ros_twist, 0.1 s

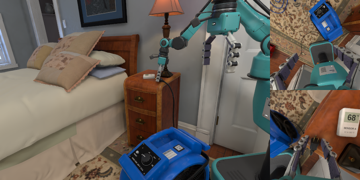R 508 -577 727, 19 -7 -98, -35 -94 0, 46. L 477 54 929, 0 0 -100, 0 -100 0, 116. Camera 796 526 1052, -9 -93 -34, -99 12 -5

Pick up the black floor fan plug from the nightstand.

right_twist: {linear: {x: 0.000, y: 0.000, z: 0.000}, angular: {x: 0.00, y: 0.00, z: 0.00}}
right_gripper: {position: 0.015}
left_twist: {linear: {x: 0.000, y: 0.000, z: 0.000}, angular: {x: 0.00, y: 0.00, z: 0.00}}
left_gripper: {position: 0.116}
